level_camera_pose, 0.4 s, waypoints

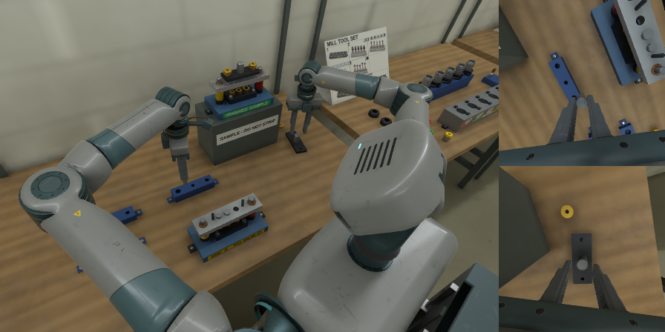R 240 790 969, 1 100 0, 99 -1 12, 42. L -173 707 639, -1 100 1, 23 1 -97, 21. Base. Camera 862, 3 72 69, 100 -5 0
R560698492501600500599499512042 L457677410499600501523501403021 B500500500

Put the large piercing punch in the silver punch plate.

L479668397500600500523500403001
